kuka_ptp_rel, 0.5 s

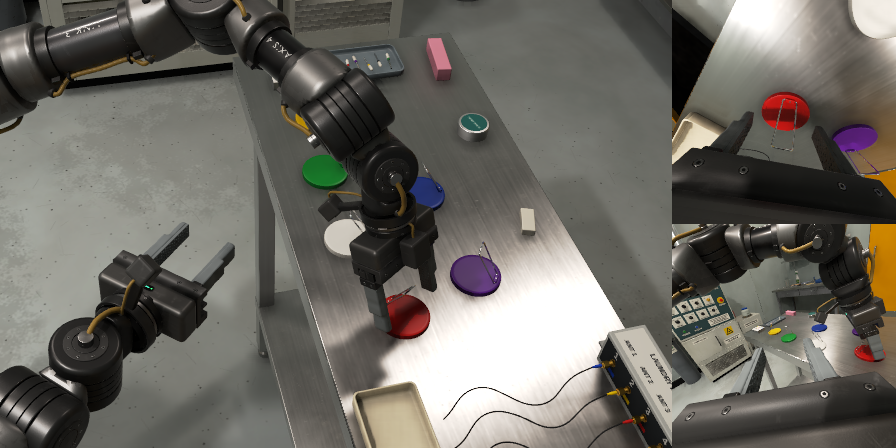R joints 84 4 -83 94 -12 1 -95, 474 261 157, -3 100 -8, 100 3 0, 53. L joints -61 141 53 73 -60 20 114, 680 408 36, 32 -7 -94, 22 98 0, 82. Torso joints 556. Camera 922 -295 948, -31 61 -73, 87 50 5

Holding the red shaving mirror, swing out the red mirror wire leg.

R: PTP_REL {A1 0.00, A2 -0.16, A3 -0.04, A4 -0.48, A5 0.03, A6 0.33, A7 -0.21}
R: GRIP(110.0)
L: PTP_REL {A1 13.43, A2 -2.70, A3 0.67, A4 9.71, A5 -9.21, A6 3.58, A7 3.38}
L: GRIP(110.0)
